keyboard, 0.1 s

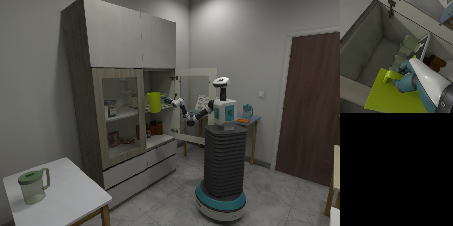R -94 295 2063, -96 -21 21, 20 4 98, 0, tips 15 45 122, 22 53 123, 5 46 122, -10 43 55, -22 41 51. Base. Camera 1558, 0 23 97, 100 1 0

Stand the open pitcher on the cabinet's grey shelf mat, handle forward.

> d3 r3 w22 k1 e4 j1
